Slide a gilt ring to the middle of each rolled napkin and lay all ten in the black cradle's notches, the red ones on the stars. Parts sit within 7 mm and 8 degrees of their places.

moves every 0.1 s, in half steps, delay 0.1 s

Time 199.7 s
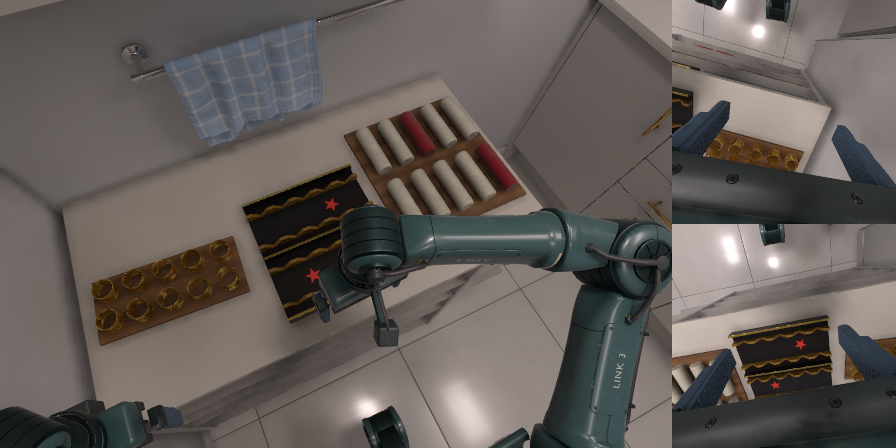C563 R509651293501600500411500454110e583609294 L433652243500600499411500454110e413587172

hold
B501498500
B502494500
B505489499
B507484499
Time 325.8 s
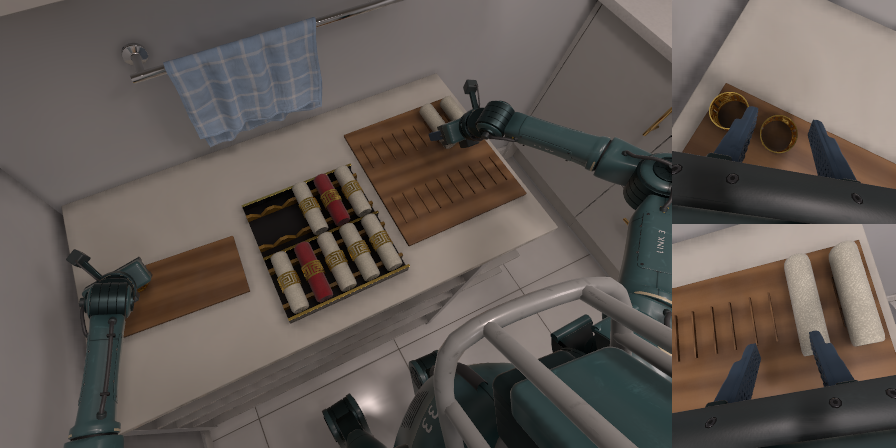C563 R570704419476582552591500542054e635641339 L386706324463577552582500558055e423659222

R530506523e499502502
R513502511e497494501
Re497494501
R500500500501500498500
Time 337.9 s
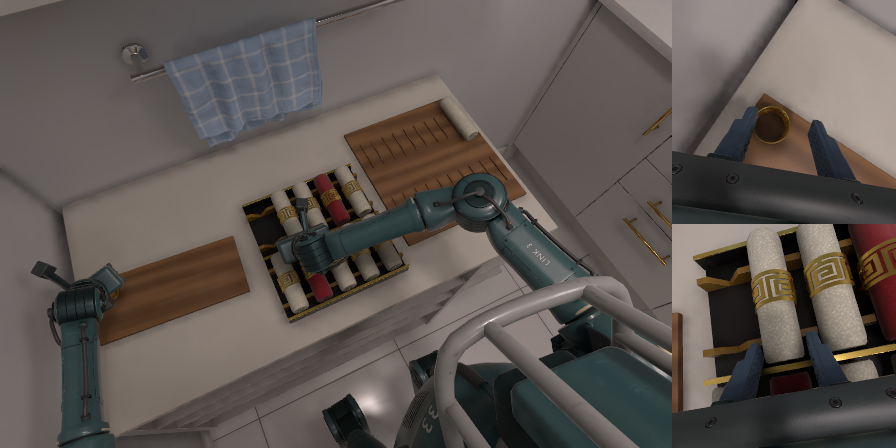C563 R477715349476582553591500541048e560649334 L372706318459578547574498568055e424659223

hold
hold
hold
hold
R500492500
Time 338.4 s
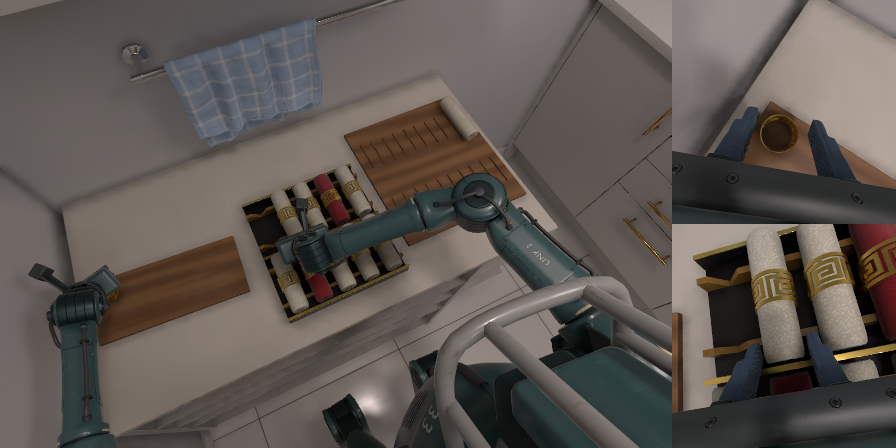C563 R477716349476582553591500541048e560649334 L370707317457577548574500568055e424660223

R500482500
R503462503
R506446506500500500506
R522442516
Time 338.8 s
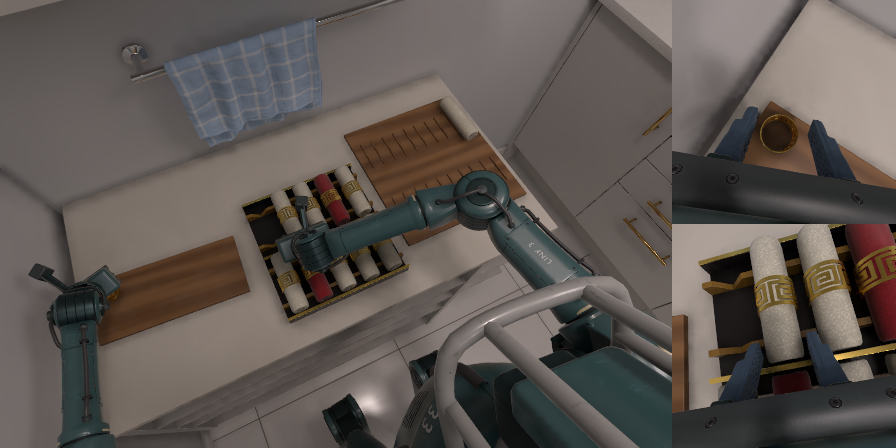C563 R477711349476582553591500541048e561646335 L370707317457577547574500568055e424660223

R542454530
R564472546e565474532
R579490558e582480533
R588500563e591486530 L500500500
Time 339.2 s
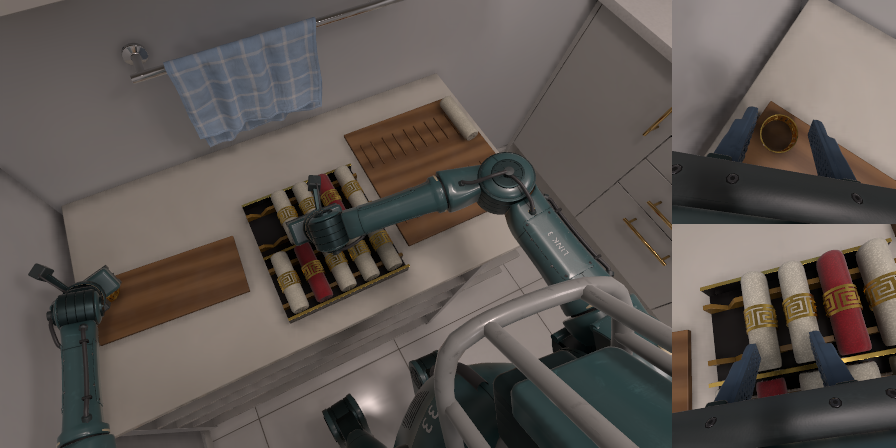C563 R485701355476582553591500541054e571640340 L370707317457577548574500568055e424660223

R590502564498500499500 Le497494501
R590502564
R590502564
R590504564
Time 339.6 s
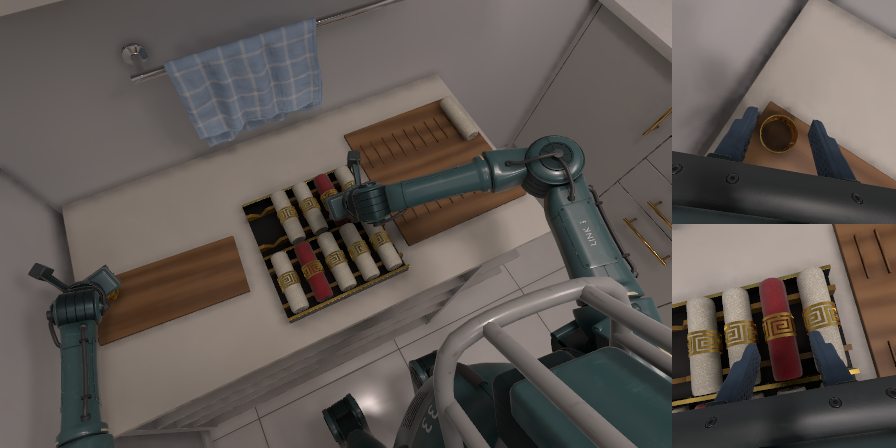C563 R505701369476582552591500541054e591638345 L370706318457577548574500568055e423659223

R589502565
R589502565
R590502564e579500492
R590502564e574498488
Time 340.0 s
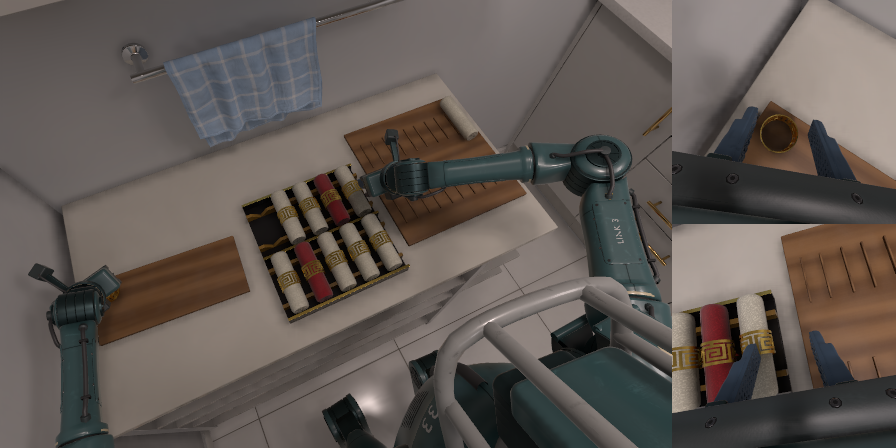C563 R524702383476582552591500541054e610639346 L370707317457577548574500568055e423659223

R589500565e567498485
R589502565
R592502564
R590500564
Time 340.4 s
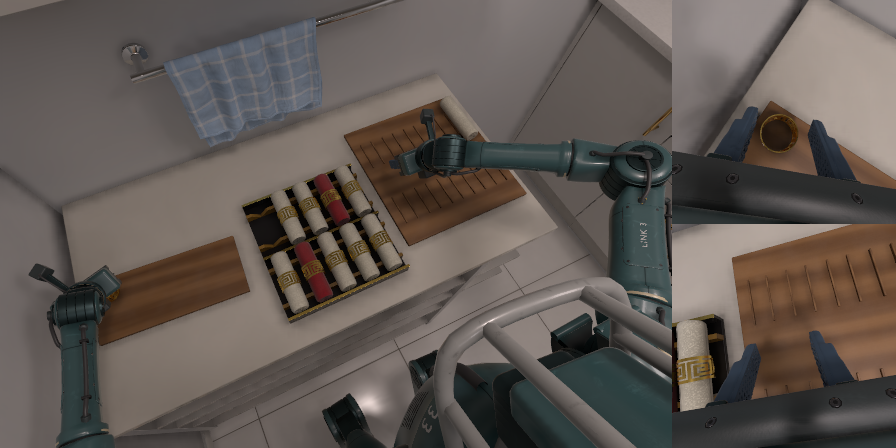C563 R544702397476582552591500542054e625639343 L370707317457577547574500568055e423659223

R589500565
R589502565503500499500e538502484
R592502564
R592502564
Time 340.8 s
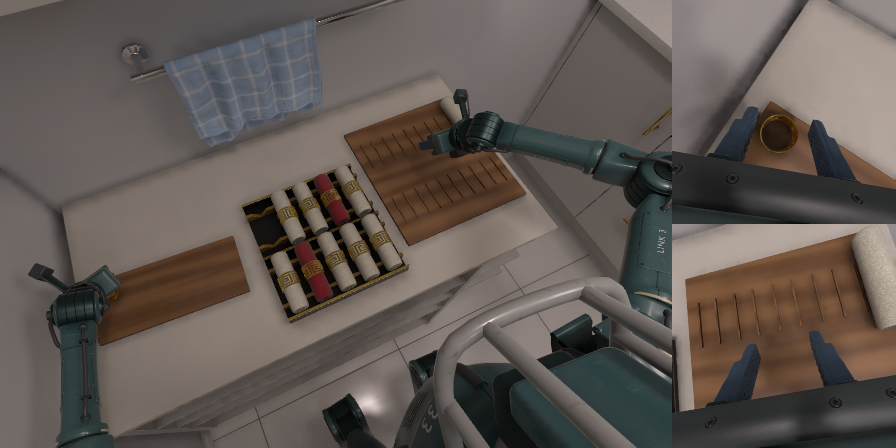C563 R563703411476582552591500542054e635640339 L370707317457577548574500568055e423659223

R589504565
R582506561
R574508554
R554508538501500498500
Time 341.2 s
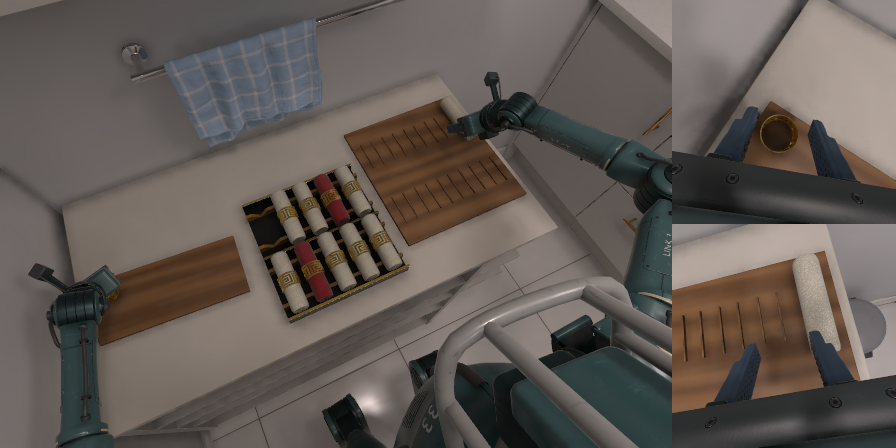C563 R582703425476582552591500542054e639643337 L370707317457577547574500568055e423659223

R532508522
R513504511
R505502504
hold
